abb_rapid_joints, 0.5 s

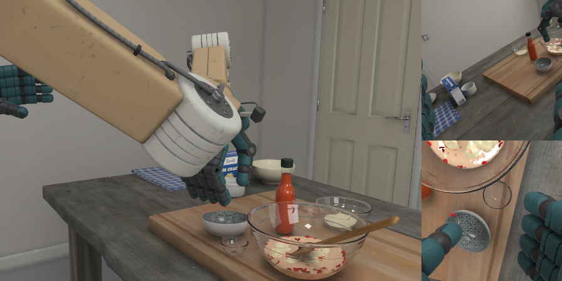R joints 21 49 93 -137 110 43, 500 -508 189, 6 -12 -99, -80 59 -12, 74, tips 0 -52 180, 43 49 183, 14 49 183, -14 49 183, -43 49 183. L joints 39 16 66 98 -74 -4, 672 31 341, 22 -97 -7, -92 -19 -33, 156, tips 0 97 180, 43 -93 183, 14 -93 183, -14 -93 183, -43 -93 183. Torso joints 679. Camera -315 -606 412, 97 16 -16, 16 -99 2
T_ROB_R: MoveAbsJ [21.5,48.7,92.9,-137.4,109.6,42.8], vmax, fine, tool0;
T_ROB_R: g_MoveTo 74.5;
T_ROB_R: Set_thumb [0.0,-51.6,180.3];
T_ROB_R: Set_index [42.7,48.6,183.4];
T_ROB_R: Set_middle [14.2,48.6,183.4];
T_ROB_R: Set_ring [-14.2,48.6,183.4];
T_ROB_R: Set_little [-42.7,48.7,183.4];
T_ROB_L: MoveAbsJ [39.4,16.2,65.8,98.4,-73.7,-3.5], vmax, fine, tool0;
T_ROB_L: g_MoveTo 156.4;
T_ROB_L: Set_thumb [0.0,96.6,180.2];
T_ROB_L: Set_index [42.7,-93.4,183.4];
T_ROB_L: Set_middle [14.2,-93.4,183.4];
T_ROB_L: Set_ring [-14.2,-93.4,183.4];
T_ROB_L: Set_little [-42.7,-93.4,183.4];
Set_torso [678.9];

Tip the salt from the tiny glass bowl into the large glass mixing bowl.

T_ROB_R: MoveAbsJ [21.7,51.7,95.2,-132.6,109.1,45.2], vmax, fine, tool0;
T_ROB_R: g_MoveTo 75.4;
T_ROB_R: Set_thumb [0.0,-52.2,180.3];
T_ROB_R: Set_index [42.7,48.9,183.4];
T_ROB_R: Set_middle [14.2,49.0,183.4];
T_ROB_R: Set_ring [-14.2,49.0,183.4];
T_ROB_R: Set_little [-42.7,49.2,183.5];
